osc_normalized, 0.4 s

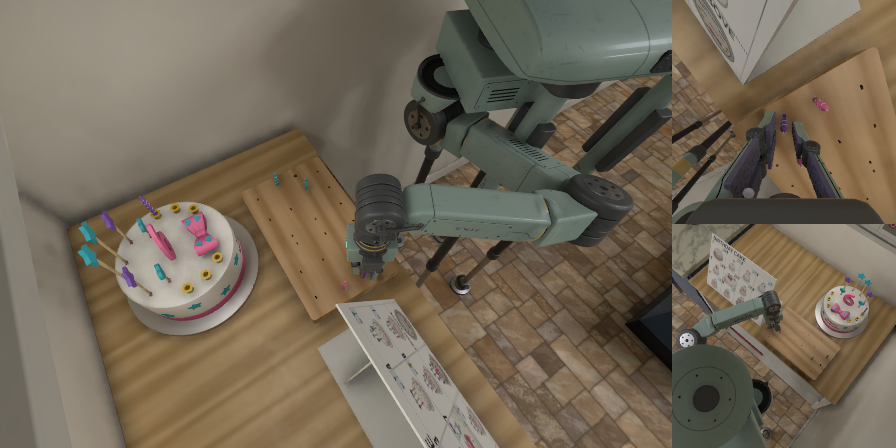R 446 304 933, 0 0 -100, 99 -14 -1, 21. Base. Camera 553 539 1591, -9 -46 -88, -99 16 1

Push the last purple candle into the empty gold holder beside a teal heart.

[0.000, 0.000, -0.030, 0.000, 0.000, 0.000, 0.65, 0.000, 0.000, 0.000]
